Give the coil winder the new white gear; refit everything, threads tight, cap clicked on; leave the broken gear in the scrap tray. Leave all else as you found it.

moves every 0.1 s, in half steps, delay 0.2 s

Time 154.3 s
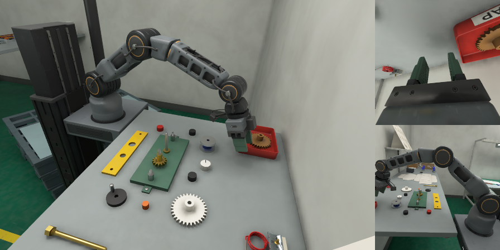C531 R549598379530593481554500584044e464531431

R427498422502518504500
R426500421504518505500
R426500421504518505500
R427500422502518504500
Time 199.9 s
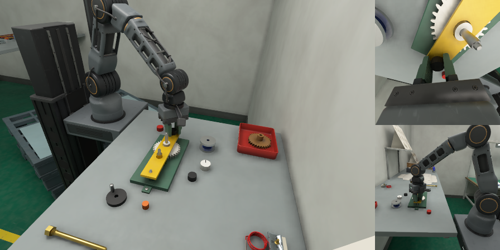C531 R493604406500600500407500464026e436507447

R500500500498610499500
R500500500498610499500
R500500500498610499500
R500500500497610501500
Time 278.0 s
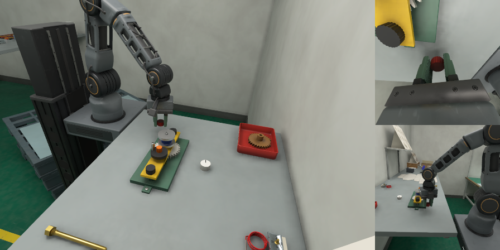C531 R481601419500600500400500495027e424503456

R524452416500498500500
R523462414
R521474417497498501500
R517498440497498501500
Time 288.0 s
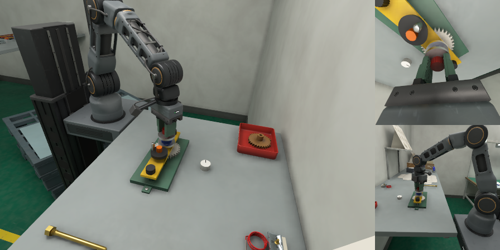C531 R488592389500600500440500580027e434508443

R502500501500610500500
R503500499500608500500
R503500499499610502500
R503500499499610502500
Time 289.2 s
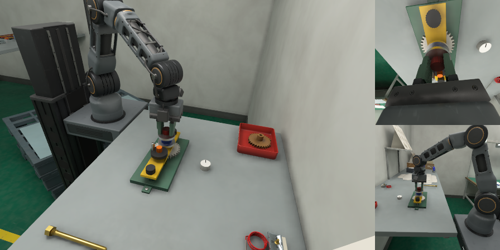C531 R488592390501600500593500462027e434508443

R500500500499610502500
R500500500499610502500
R500500500499610502500
R500500500499610502500
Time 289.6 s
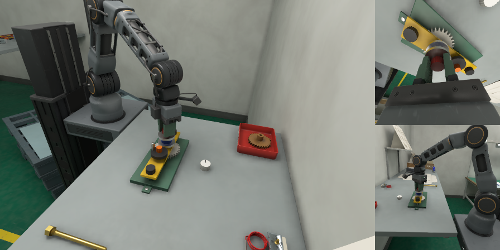C531 R488592390500600500534500406027e434508444

R500500500500610500500
R500500500500600500500
R500500500499562502500
R500500500500522500500
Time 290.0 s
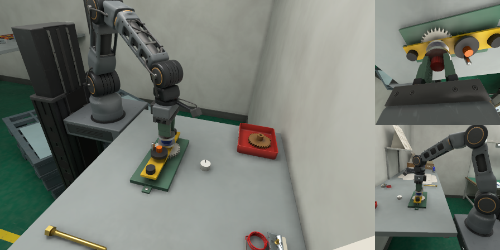C531 R488592390500600500463500407027e434508443

R500500500500504500500
hold
hold
R500500500500500500510
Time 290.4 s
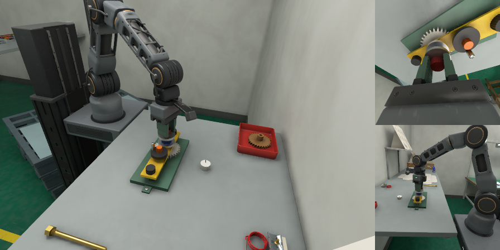C531 R488592390500600500447500415027e434508443

R500500500500500500506
hold
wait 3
R500500500500492500500
R500500500500454500500
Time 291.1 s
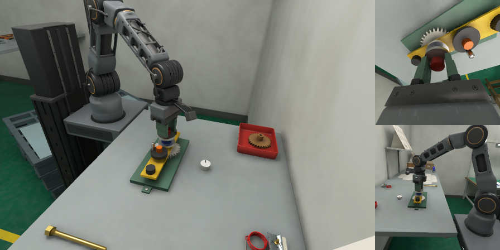C531 R488592390500600500447500415033e434508443

R500500500500412500500
R500500500500394500500
R500500500500390500500
R500500500502390501500
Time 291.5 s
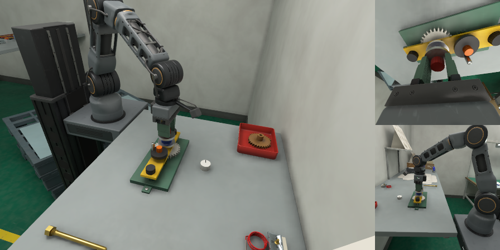C531 R488592390500600500489500401033e434508443

R500500500502390501500
R500500500500392500500
R500498500500392500500
R500498500502390501500
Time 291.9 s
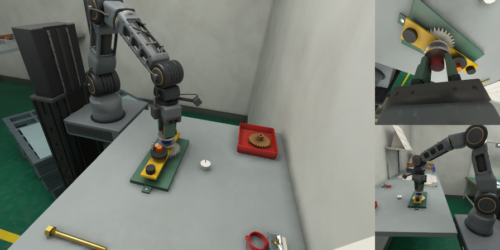C531 R488592390500600500566500425033e434508443

R500500500503390499500
R500502500501392498500
R500500500500390500500
R500500500500390500500
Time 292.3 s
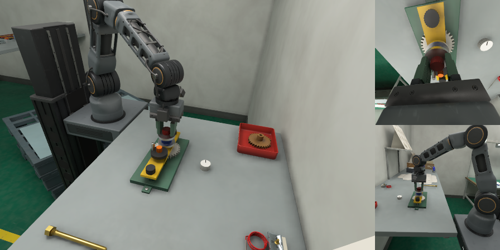C531 R488592390500600500599500488033e434508443

R500500500500390500500
R500500500502390501500
R500500500502390501500
R500500500500392500500
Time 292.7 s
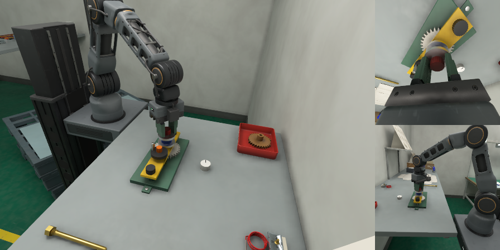C531 R488592390500600500568500573033e434508443

R500500500500390500500
R500500500500390500500
R500500500502390501500
R500500500502390501500
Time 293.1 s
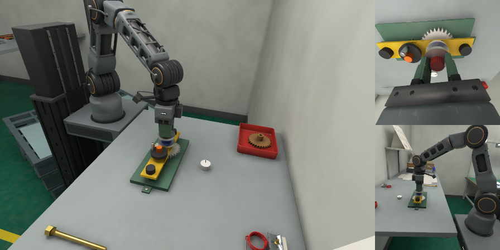C531 R488592390500600500492500600033e434508443

R500500500501390498500
R500500500501392498500
R500498500500392500500
R500500500500390500500
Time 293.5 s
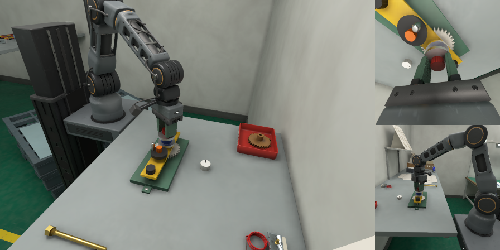C531 R488592390500600500420500561033e434508443

R500500500500390500500
R500500500500392500500
R500500500502400501500
R500500500502438501500
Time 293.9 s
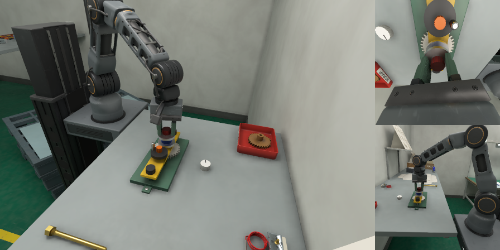C531 R488592390500600500402500482033e434508444

R500500500500478500500
hold
R500500500500500500467
hold
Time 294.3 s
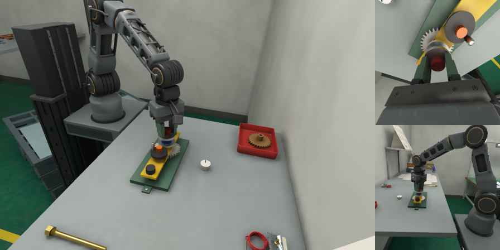C531 R488592390500600500416500446033e434508443

hold
hold
hold
hold
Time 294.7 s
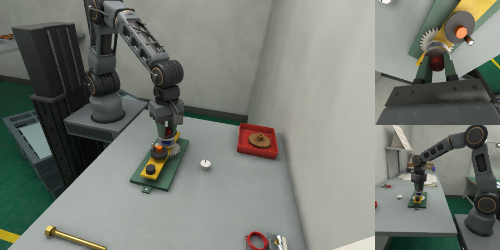C531 R488592390500600500416500446027e434508443

R500500500500508500500
R500500500500546500500
R500500500498588499500
R500500500498606499500
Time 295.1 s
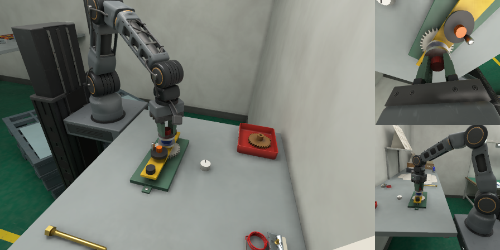C531 R488592390500600500412500452027e434508443

R500500500500608500500
R500500500500610500500
R500500500498610499500
R500500500497608501500
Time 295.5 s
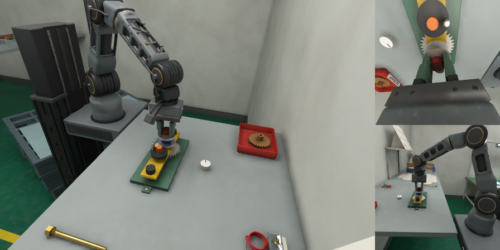C531 R488592390500600500408500539027e434508443

R500500500499610502500
R500500500498610499500
R500500500498610499500
R500500500499608502500
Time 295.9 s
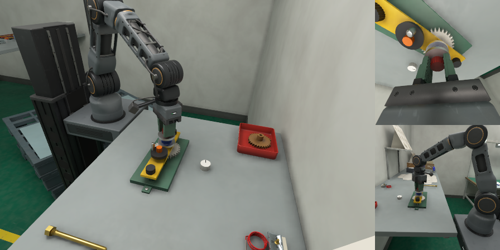C531 R488592390500600500467500594027e434508443

R500500500497610501500
R500500500497610501500
R500500500499610502500
R500500500497610501500
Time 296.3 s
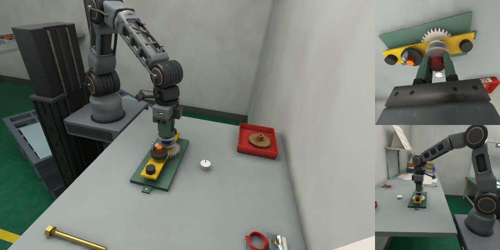C531 R488592390500600500548500588027e434508443

R501500498497608501500
R500500500499610502500
R500500500499610502500
R500500500499608502500
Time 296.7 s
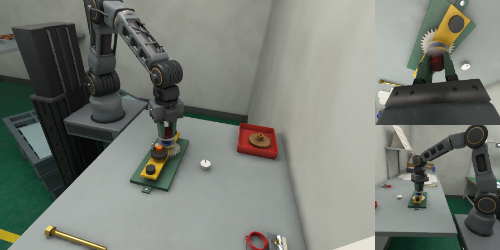C531 R488592390501600500597499523027e434508443

R500500500499608502500
R500500500499610502500
R500500500499610502500
R500500500499610502500
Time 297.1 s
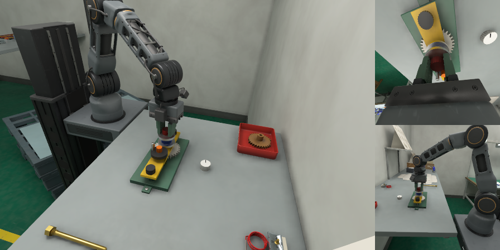C531 R488592390501600500583499444027e434508444

R500500500500610500500
R500500500500610500500
R500500500500610500500
R500500500500610500500
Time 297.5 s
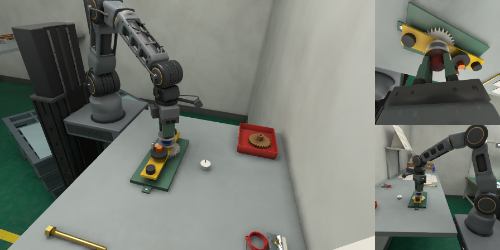C531 R488592390500600500515500401027e434508443

R500500500500602500500
R500500500500564500500
hold
hold
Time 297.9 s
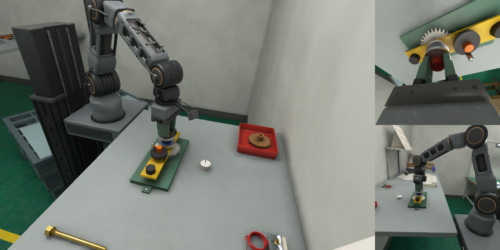C531 R488592390500600500448500415027e434508443

hold
R500500500500500500510
R500500500500500500507
hold
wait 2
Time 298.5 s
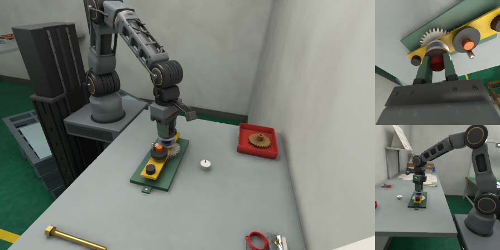C531 R488592390500600500447500415035e434508443

hold
R500500500500476500500
R500500500500432500500
R500500500500400500500
R500500500502390501500
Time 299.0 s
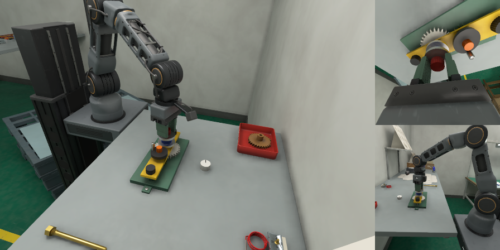C531 R488592390500600500460500408034e434508443

R500500500502390501500
R500500500500392500500
R500498500500390500500
R500498500500390500500
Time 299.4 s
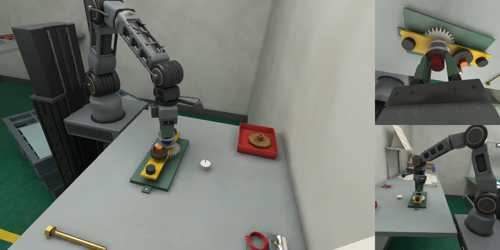C531 R488592390500600500540500408034e434508443

R501500498503390499500
R500500500502392501500
R500500500500392500500
R500500500500390500500
